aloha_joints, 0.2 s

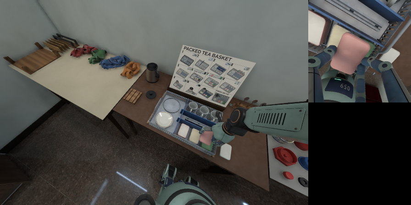R joints -5 8 136 -2 28 98, 308 26 115, 0 -1 -100, -2 -100 1, 41, tips 0 -62 149, 8 8 147, -8 8 147. Torso joints 263. Base. Head 28 58. Camera 34 243 698, 47 25 -85, 48 -88 0
[-0.086, 0.144, 2.366, -0.043, 0.487, 1.717, 0.29, 0.000, -0.062, 0.149, 0.008, 0.008, 0.147, -0.008, 0.008, 0.147, 0.263, 0.000, 0.000, 0.000, 0.495, 1.007]

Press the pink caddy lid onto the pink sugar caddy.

[-0.233, 0.157, 2.353, -0.065, 0.485, 1.874, 0.18, 0.000, -0.045, 0.149, 0.005, -0.002, 0.143, -0.005, -0.002, 0.143, 0.263, 0.000, 0.000, 0.000, 0.495, 1.007]
